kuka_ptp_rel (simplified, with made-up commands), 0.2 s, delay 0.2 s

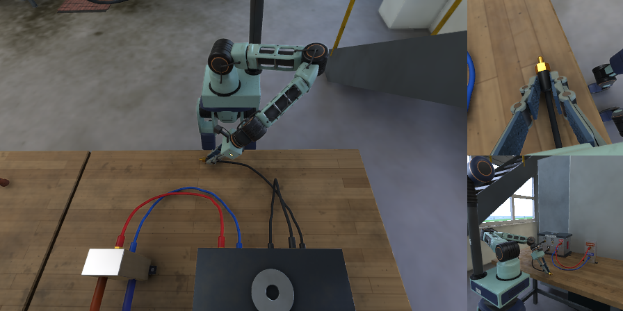R joints -81 82 -80 128 55 55 63, 369 -46 27, -4 -62 -79, -100 7 0, 19. Torso joints 427. Base. Camera 873 88 865, -53 -4 -85, -3 100 -3

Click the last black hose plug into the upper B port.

PTP_REL {A1 -0.34, A2 -0.80, A3 -1.29, A4 0.19, A5 -1.17, A6 0.44, A7 -0.37}
GRIP(0.0)
